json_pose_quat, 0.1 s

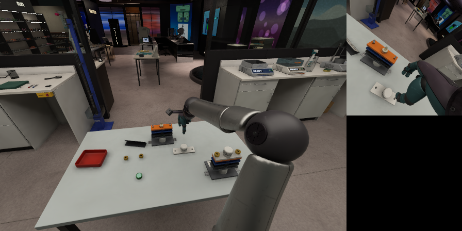R 621 -84 180, 0 0 -100, 99 -10 0, 55, tips 15 12 124, 24 82 125, 6 82 125, -10 41 66, -21 39 59. Base. Camera 27 130 672, 81 -22 -54, -26 -97 0
{"arm": {"position": [0.621, -0.084, 0.180], "rotation": [0.003, 0.742, 0.671, 0.000], "gripper": 0.055, "thumb": [0.015, 0.012, 0.124], "index": [0.024, 0.082, 0.125], "middle": [0.006, 0.082, 0.125], "ring": [-0.010, 0.041, 0.066], "little": [-0.021, 0.039, 0.059]}, "base": [0.000, 0.000, 0.000]}

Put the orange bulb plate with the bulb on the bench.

{"arm": {"position": [0.666, -0.043, 0.188], "rotation": [0.003, 0.742, 0.671, -0.001], "gripper": 0.056, "little": [-0.022, 0.039, 0.060]}}
